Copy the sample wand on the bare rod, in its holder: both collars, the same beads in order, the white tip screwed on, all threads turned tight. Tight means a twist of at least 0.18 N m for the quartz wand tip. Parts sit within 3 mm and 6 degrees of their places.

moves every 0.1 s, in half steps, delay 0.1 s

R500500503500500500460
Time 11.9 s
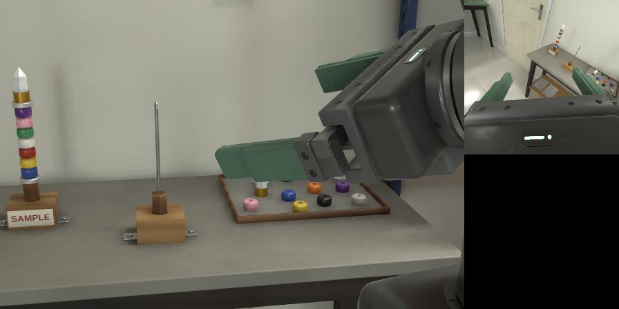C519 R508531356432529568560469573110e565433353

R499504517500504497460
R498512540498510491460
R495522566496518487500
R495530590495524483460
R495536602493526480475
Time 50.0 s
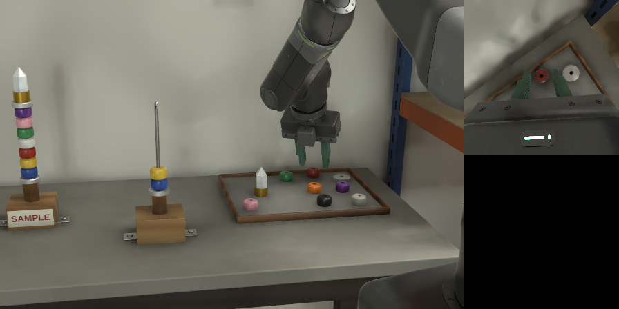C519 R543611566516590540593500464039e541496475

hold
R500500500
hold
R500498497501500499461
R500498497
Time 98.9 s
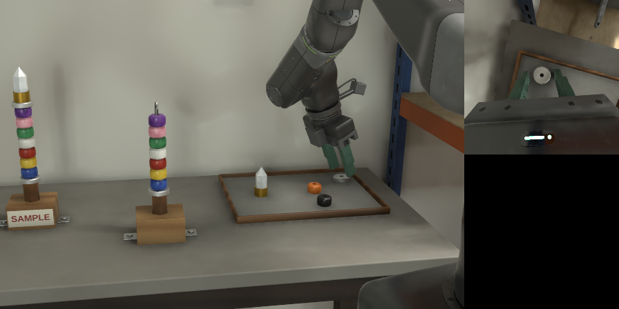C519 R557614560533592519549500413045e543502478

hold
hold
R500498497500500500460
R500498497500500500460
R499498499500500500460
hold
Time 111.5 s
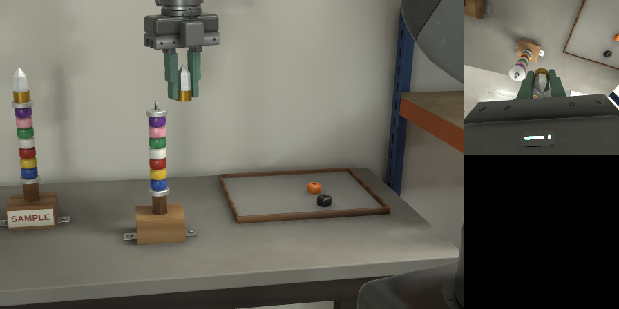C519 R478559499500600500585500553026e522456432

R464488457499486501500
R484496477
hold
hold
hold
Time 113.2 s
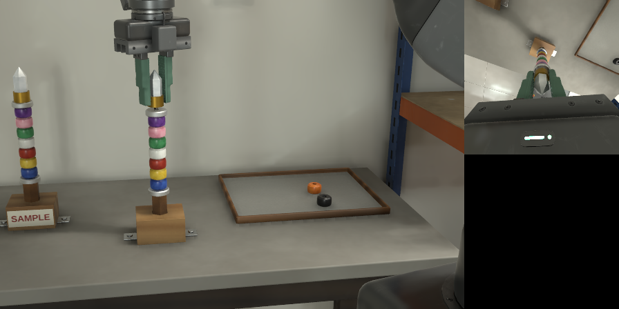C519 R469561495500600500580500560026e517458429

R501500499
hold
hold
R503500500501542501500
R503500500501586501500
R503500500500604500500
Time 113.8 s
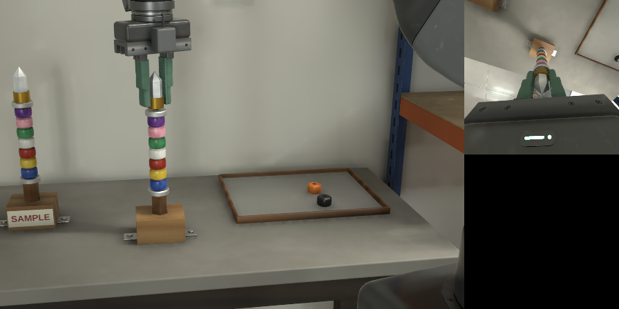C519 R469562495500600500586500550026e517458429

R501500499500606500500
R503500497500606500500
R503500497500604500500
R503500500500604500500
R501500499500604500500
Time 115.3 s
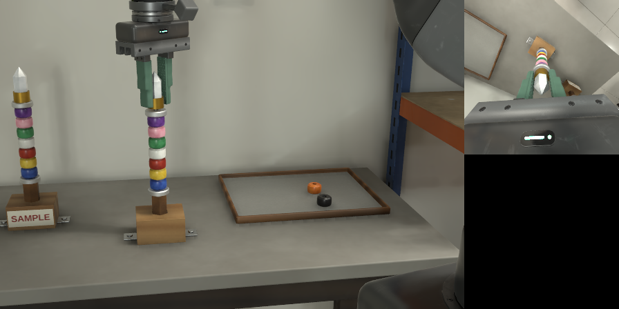C519 R469562495500600500424500435026e517458429

R501500499500604500500
R501500499500604500500
R501500499500604500500
R501500499500604500500
R501500499500606500500
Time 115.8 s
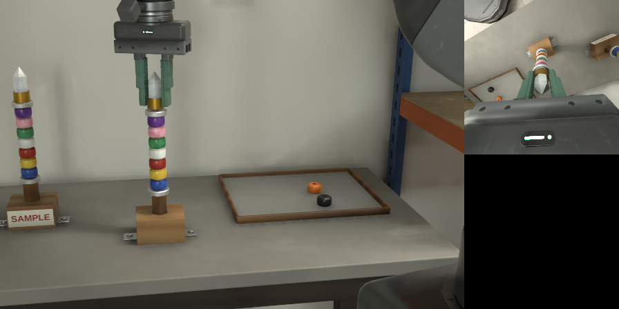C519 R469562495500600500404500527026e517458429

R503500500500606500500
R503500500500604500500
R501500499500604500500
R501500499500604500500
R501500499500604500500
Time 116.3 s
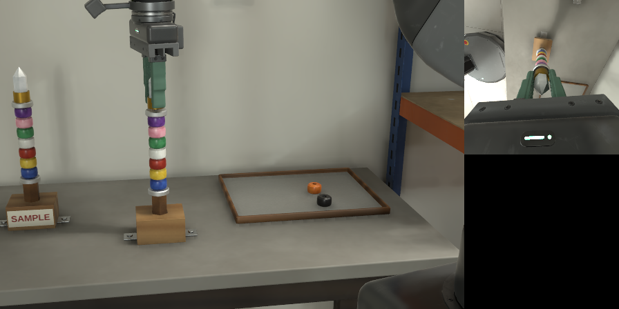C519 R469562495500600500469500595026e517458429

R504500499500606500500
R504500499500598500510
R501500499500560500500
R501500499500522500500
hold
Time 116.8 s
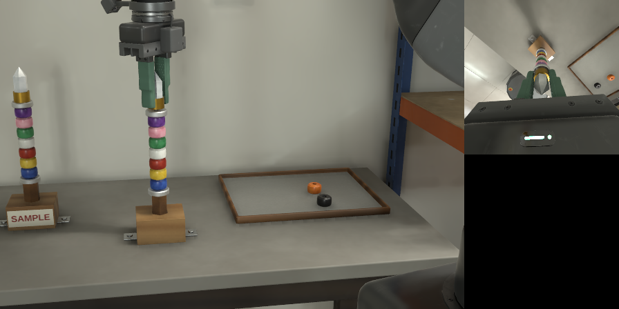C519 R469562495500600500551500586029e517458429

R504498499500492500500
R504496499500454500500
R503496497500414500500
R501496499501394501500
R501498499501390501500
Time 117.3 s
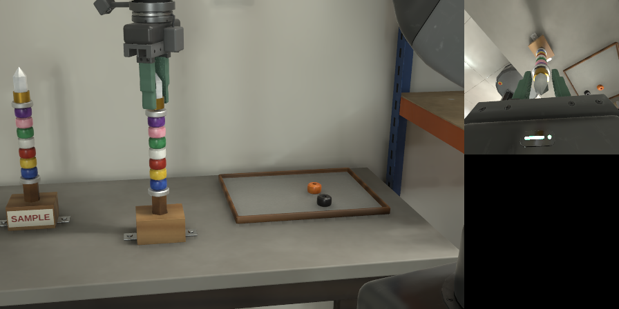C519 R469562495500600500522500598036e517458429

R503498500500390500500
R503498500500392500500
R501498499500392500500
R503498497500390500500
R503498497500390500500
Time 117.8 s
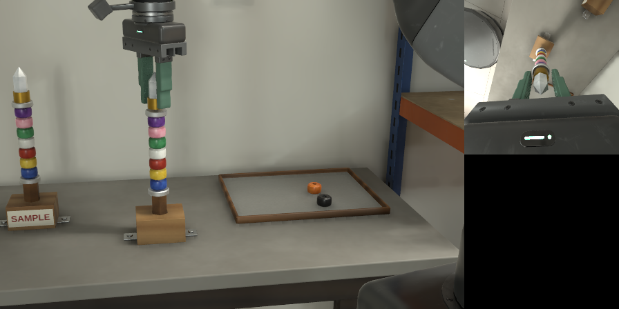C519 R469562495500600500428500569036e517458429

R503498500500392500500
R503498500500392500500
R501500499500390500500
R503500497500390500500
R501498499500392500500
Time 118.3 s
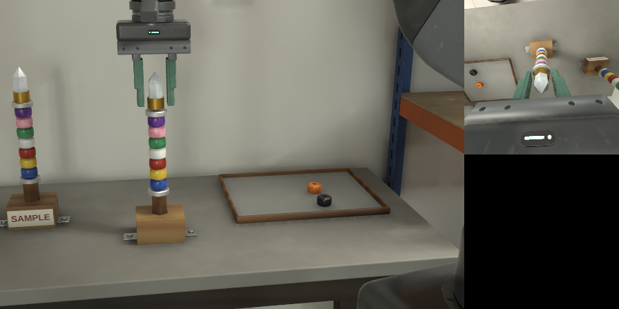C519 R469562495500600500404500474036e517458429

R503498500500392500500
R503498500500390500500
R503498497500390500500
R503498497500392500500
R501498499500392500500
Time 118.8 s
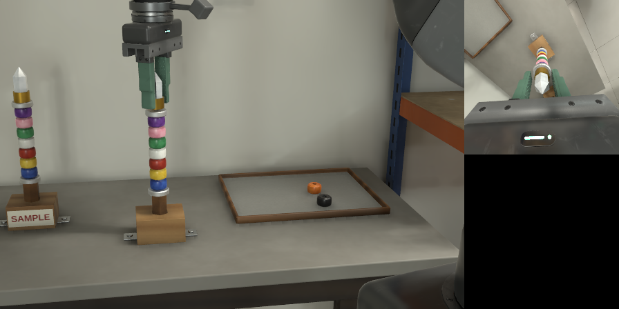C519 R469562495500600500473500404036e517458429

R501498499500390500500
R501498499501390501500
R503498500501392501500
R503498500500392500500
R501498499500392500500
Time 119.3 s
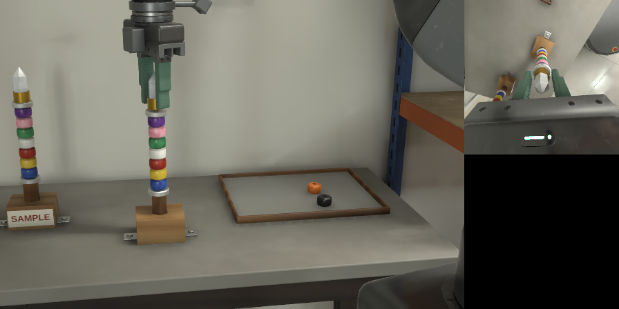C519 R469562495500600500568500427036e517458429

R503498497500390500500
R503498497500390500500
R501498499500392500500
R503498500501400501500
R503498500501436501500
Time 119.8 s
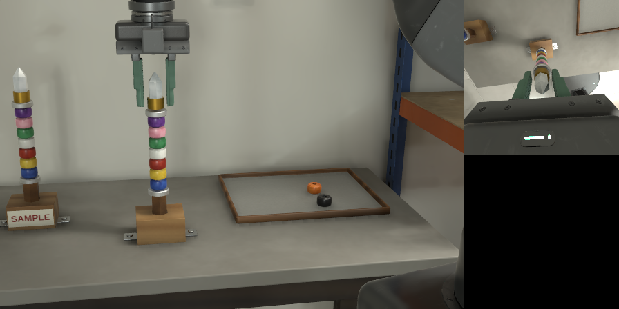C519 R469562495500600500598500521036e517458429

R503498497500476500500
hold
R501500499500502500464
R503498500
hold
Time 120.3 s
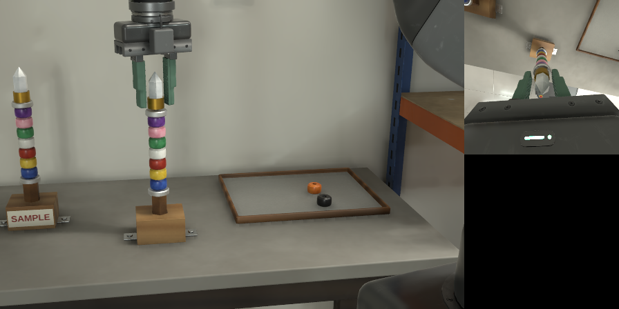C519 R469562495500600500588500547036e517458429

hold
hold
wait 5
R504498499
hold
hold
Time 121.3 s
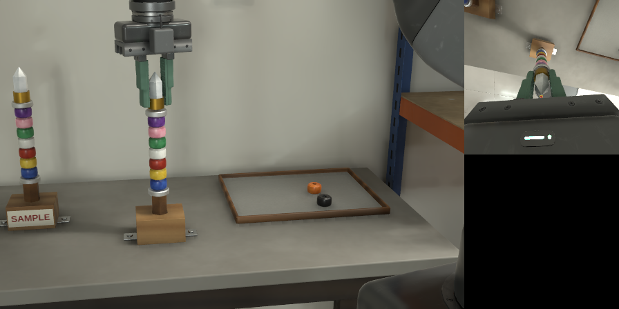C519 R469562495500600500588500547026e517458429

hold
R501498499500544500500
R501498499500590500500
R503498497500608500500
R504498499500610500500
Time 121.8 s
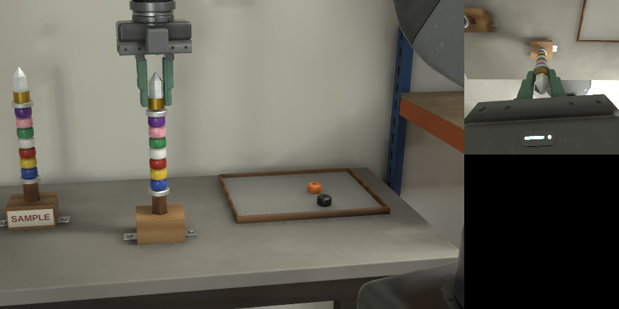C519 R469562495500600500599500516026e517458429

R503498500500610500500
R501498499500608500500
R501498499500608500500
R503498497500610500500
R503498500500610500500
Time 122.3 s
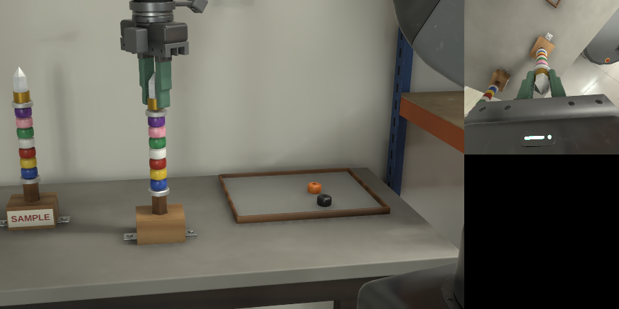C519 R469562495500600500565500424026e517458429

R503498500500608500500
R501498499500608500500
R503498497500610500500
R503498497500610500500
R503498500500610500500
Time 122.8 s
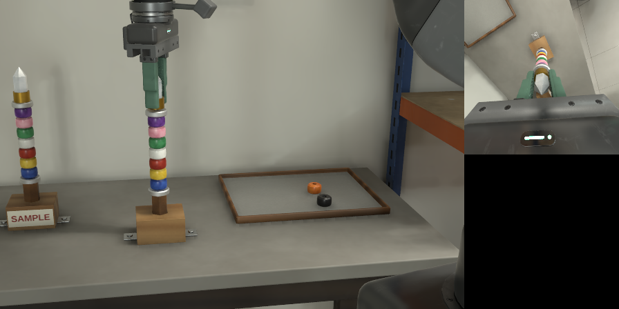C519 R469562495500600500468500405026e517458429

R503498500500608500500
R503498500500608500500
R501498499500610500500
R501498499500610500500
R504498499500608500500
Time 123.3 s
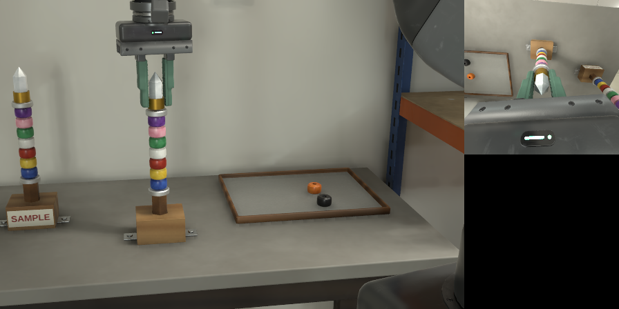C519 R469562495500600500402500479026e517458429

R504498499500608500500
R503498500500610500500
R501498499500610500500
R501498499500610500500
R503498497500608500500
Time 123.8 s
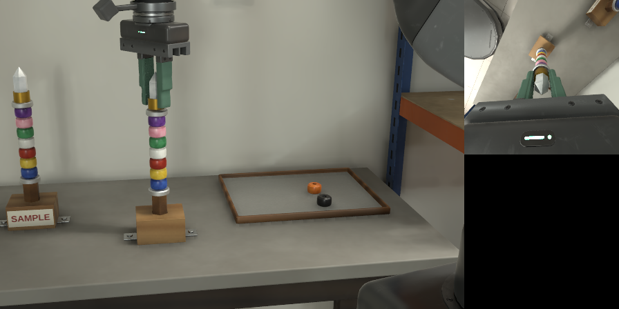C519 R469562495500600500431500573026e517458429

R504498499500608500500
R504498499500610500500
R503498500500610500500
R501498499499602499510
R501498499500564500500
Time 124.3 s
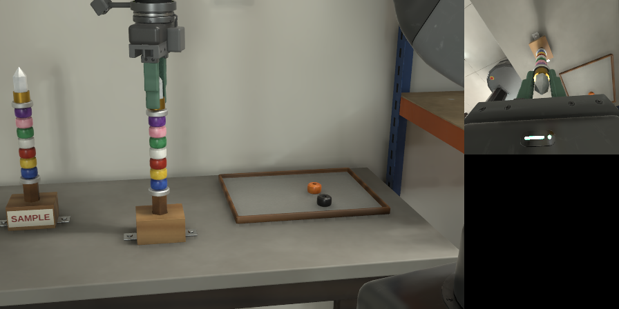C519 R469562495500600500527500596026e517458429

R503498497500522500500
hold
hold
hold
R503498500500492500500
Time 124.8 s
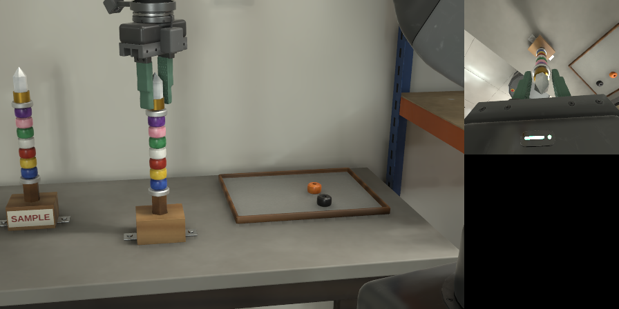C519 R469562495500600500553500585036e517458429

R503498500500454500500
R501500499500414500500
R501500499500396500500
R503498497500392500500
R503496497500390500500
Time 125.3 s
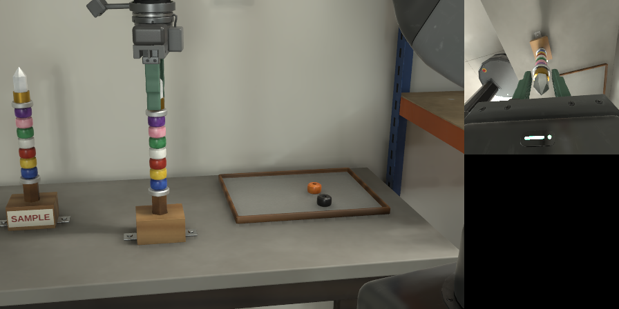C519 R469562495500600500491500600036e517458429

R501498499500390500500
R503498500499392501500
R503498500499392501500
R503498500500390500500
R503498497500390500500
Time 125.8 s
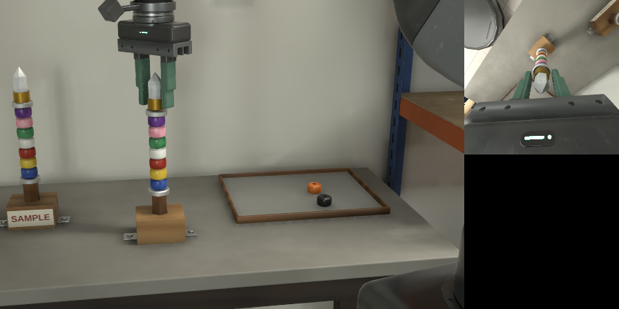C519 R469562495500600500410500544036e517458429

R503498497500392500500
R501498499500392500500
R501498499500390500500
R501500499500390500500
R503498500500392500500
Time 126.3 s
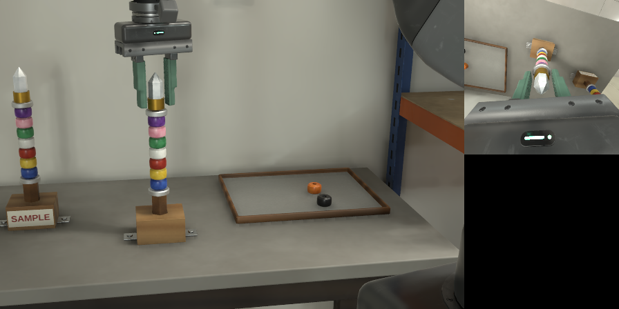C519 R469562495501600500416500445036e517458429

R503498500500392500500
R503498497499390501500
R503498497500390500500
R503498500500392500500
R501498499500392500500
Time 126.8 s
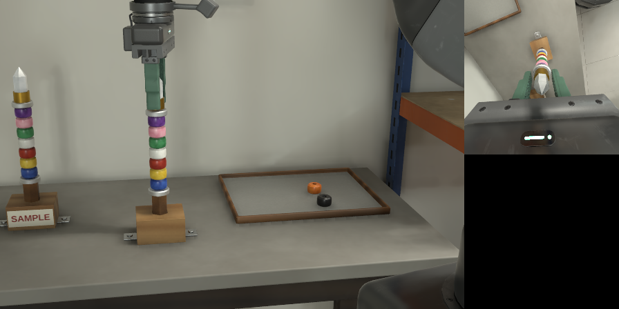C519 R469562495501600500503500400036e517458429

R501498499500390500500
R501498499501390501500
R503498500500392500500
R504498499500392500500
R501498499500390500500
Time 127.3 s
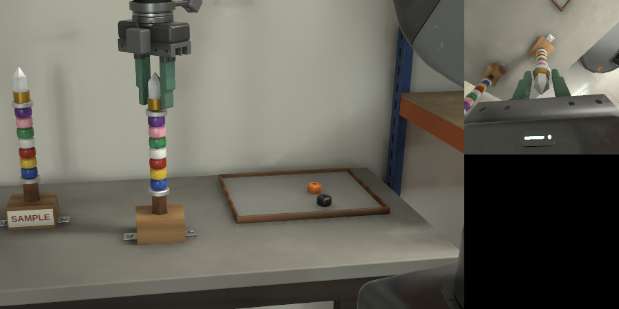C519 R469562495501600500587500451036e517458429

R501498499500390500500
R501498499500392500500
R504498499499400501500
R504498499499436501500
hold
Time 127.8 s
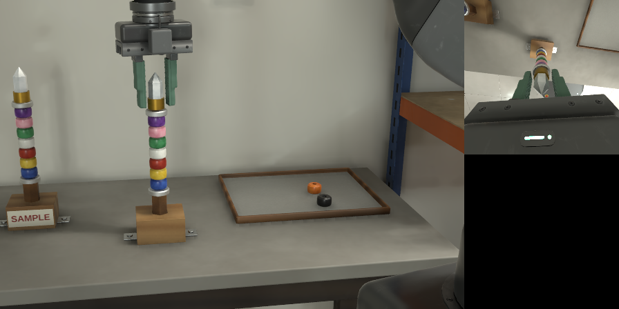C519 R469562495500600500590500544036e517458429

hold
R501498499500500500464
hold
hold
hold
hold
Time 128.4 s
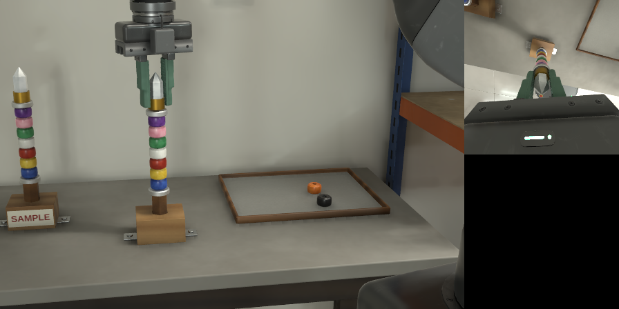C519 R469562495500600500588500548026e517458429

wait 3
R501500499501546501500
R501500499501592501500
R501500499500608500500
R503500500500608500500
R503500500500608500500
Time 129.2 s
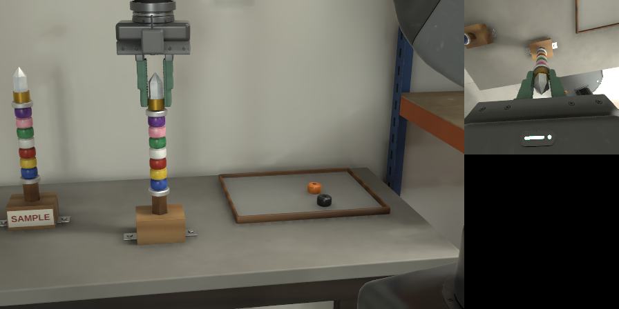C519 R469562495500600500600500495026e517458429

R503500497500610500500
R503500497501610499500
R501500499501608499500
R503500500500608500500
R503500500500610500500
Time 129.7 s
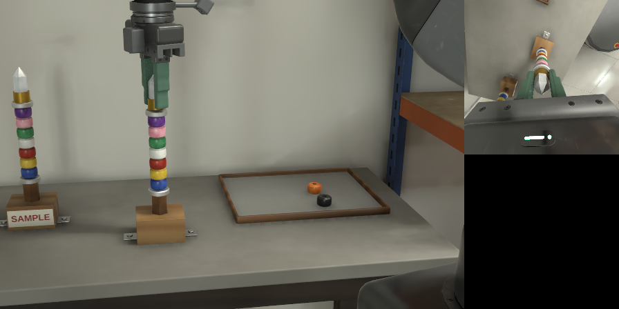C519 R469562495500600500548500412026e517458429

R504500499500610500500
R501500499500610500500
R501500499500610500500
R501500499500608500500
R504500499500608500500
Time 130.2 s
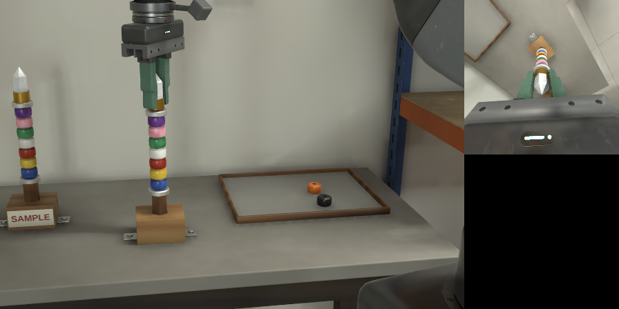C519 R469562495500600500449500414026e517458429

R504500499500610500500
R503500500500610500500
R501500499500608500500
R501500499500608500500
R501500499500610500500
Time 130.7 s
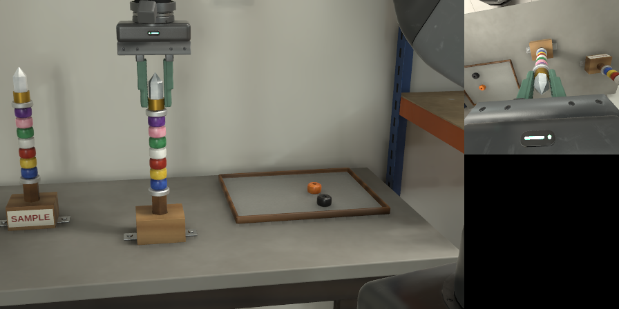C519 R469562495500600500400500499026e517458429

R503500500500610500500
R504500499500610500500
R504500499500608500500
R503500497500608500500
R501500499500610500500
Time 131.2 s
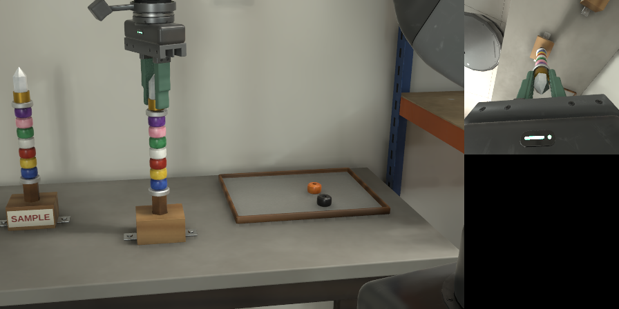C519 R469562495500600500447500585026e517458429

R501500499500610500500
R503500500500608500500
R503500500500602500510
R501500499500564500500
R503500497500522500500
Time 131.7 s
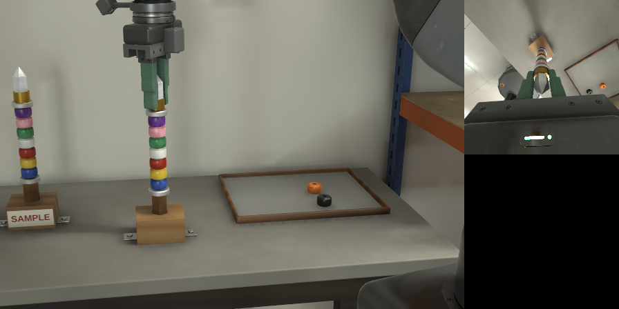C519 R469562495500600500544500590026e517458429

hold
R503496500500492500500
R503496500500454500500
R501498499501414501500
R501498499501394501500
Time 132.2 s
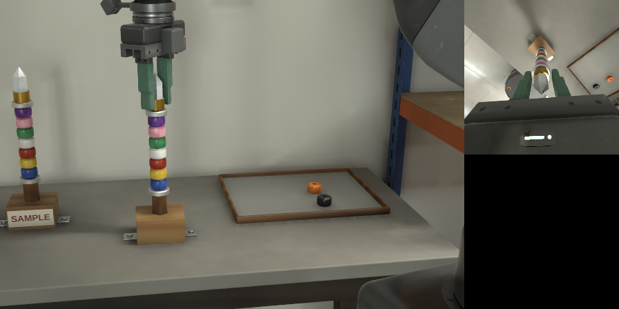C519 R469562495500600500540500592036e517458429

R501498499500392500500
R501498499500392500500
R501498499500390500500
R504498499500390500500
R504498499500392500500
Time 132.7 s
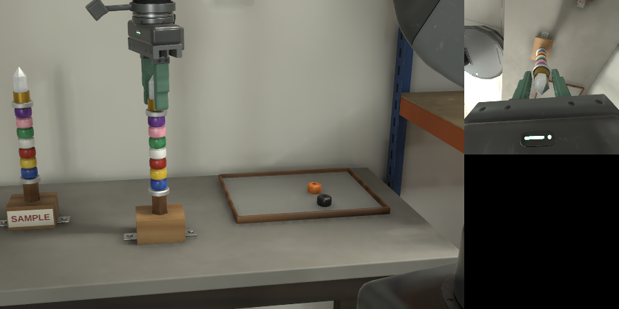C519 R469562495500600500443500582036e517458429

R501498499500392500500
R501498499500390500500
R501500499500390500500
R504498499500392500500
R504498499500392500500
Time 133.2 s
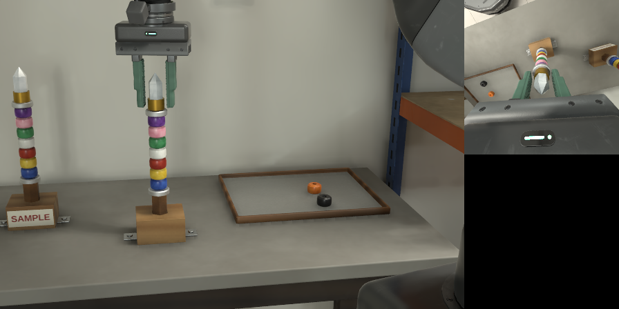C519 R469562495500600500400500494036e517458429

R501498499500390500500
R501498499500390500500
R501498499500392500500
R503498500500392500500
R503498500500390500500
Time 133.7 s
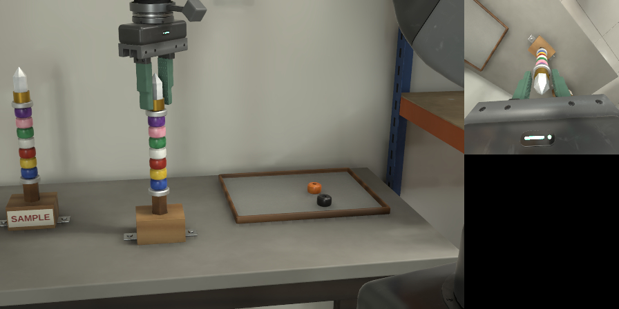C519 R469562495500600500454500411036e517458429

R503498497500390500500
R503498497500392500500
R501498499500392500500
R503498500500390500500
R501500499500390500500
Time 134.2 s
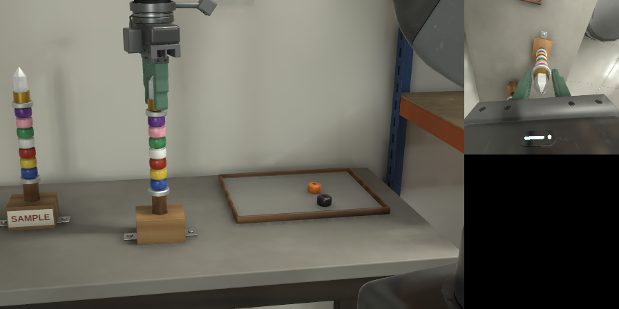C519 R469562495500600500552500414036e517458429

R501498499501392501500
R501498499501392501500
R504498499500392500500
R503498500500390500500
R501498499500398500500
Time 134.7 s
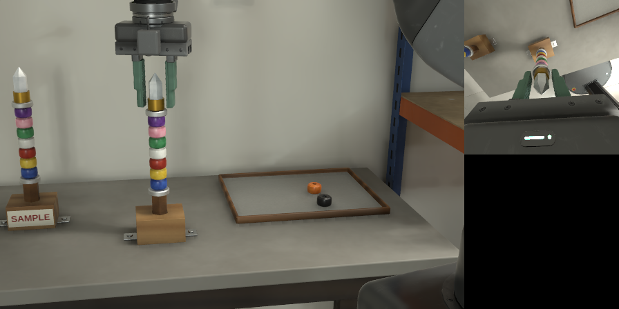C519 R469562495500600500600500500036e517458429

R501498499500436500500
hold
hold
R504498499500500500464
hold
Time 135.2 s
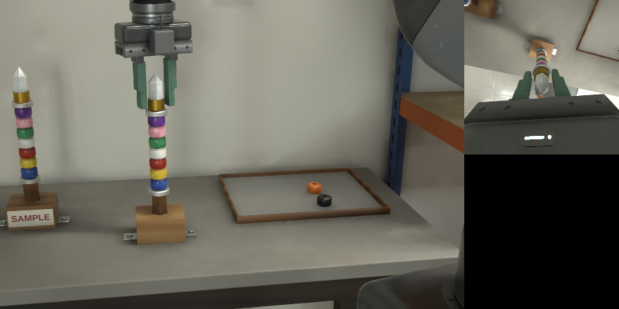C519 R469562495500600500588500547036e517458429

hold
R501498499
hold
hold
R501498499500546500500
R501498499501592501500
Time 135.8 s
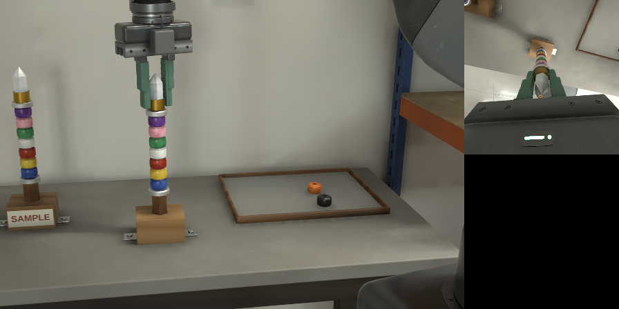C519 R469562495500600500588499548026e517458429

R501498499501608501500
R503498500501608501500
R503498500501610501500
R503498500501610501500
R501498499500608500500
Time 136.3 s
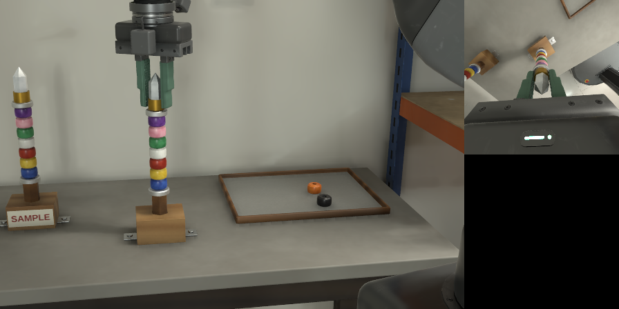C519 R469562495500600500590500456026e517458429

R501498499500608500500
R501498499501610501500
R504498499501610501500
R503498500501610501500
R503498500500610500500
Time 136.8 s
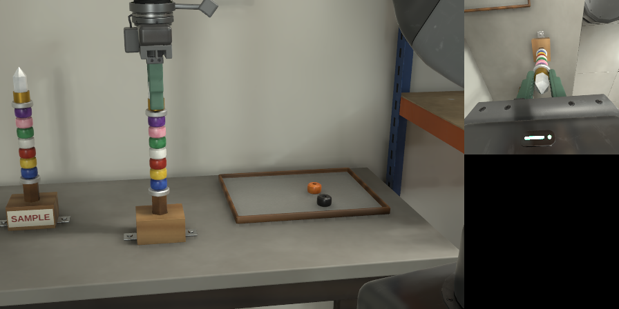C519 R469562495500600500509500400026e517458429

R503498500500608500500
R503498497500608500500
R503498497501610499500
R501498499501610499500
R503498500500608500500
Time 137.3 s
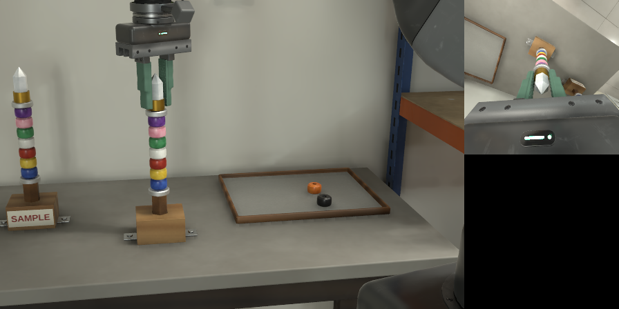C519 R469562495500600500419500441026e517458429

R503498500500608500500
R504498499500610500500
R504498499500610500500
R504498499500608500500
R501498499500608500500
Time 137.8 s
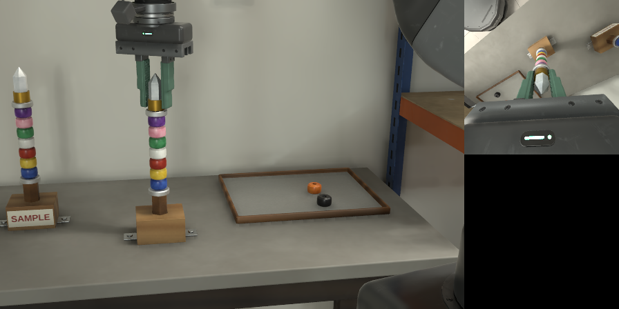C519 R469562495500600500408500539026e517458429

R501498499499610499500
R501498499499610499500
R504498499500610500500
R503498497500608500500
R503498497500608500500
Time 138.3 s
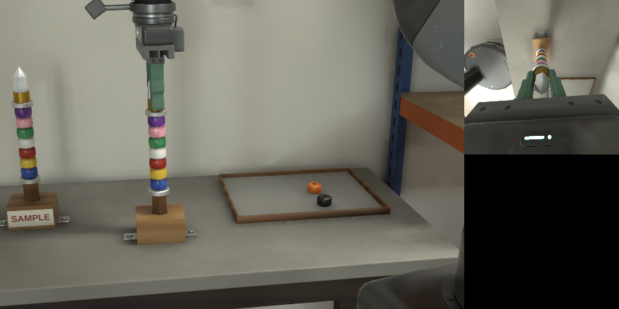C519 R469563495500600500486500599026e517458429

R501498499500602500510
R503498500500564500500
R503498500500522500500
R501498499500504500500
R503500497500494500500
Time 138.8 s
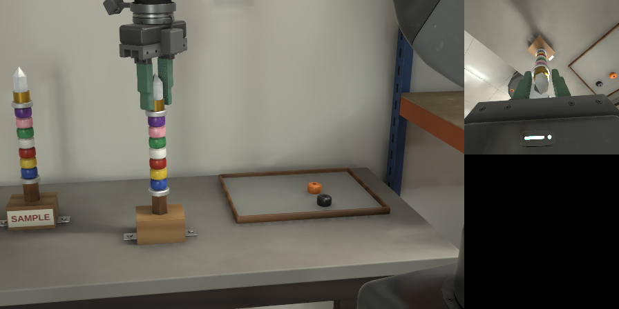C519 R469563495500600500553500585036e517458429

R503500497500458500500
R503498500500420500500
R501496499500402500500
R501498499500398500500
R501498499500398500500
